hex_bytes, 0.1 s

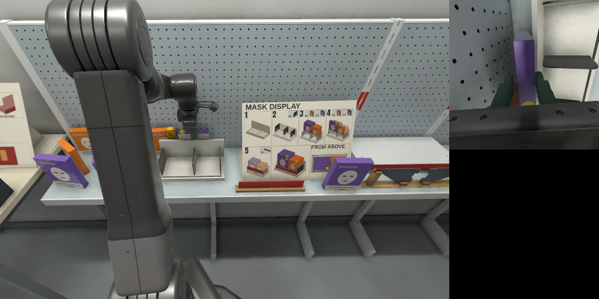R -122 511 663, -1 97 25, 4 25 -97, 33. Base. Head -36 42. Camera 653, 0 67 74, 100 0 0

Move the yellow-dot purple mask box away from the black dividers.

7F77FE8008137FF802FFF800800800800800
